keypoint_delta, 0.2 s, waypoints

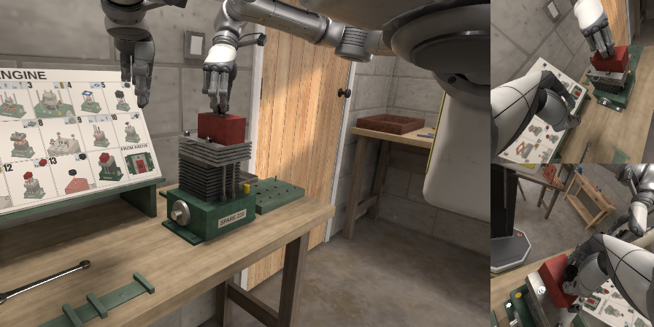R -49 98 783, 0 100 0, -21 0 -98, 35, tips 14 25 134, 26 76 135, 7 75 135, -11 43 71. L -186 71 609, 0 100 0, 20 0 -98, 11, tips 15 -31 134, 17 -70 136, 7 -47 80, -11 -44 71. Base. Camera 422, 2 29 96, 100 -6 0

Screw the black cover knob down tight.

R501500500504500493494500507t501502500i500494500m500498500r500500500 L499500500499500505501500496t499500500i500500500m500499499r500500500 B500500500
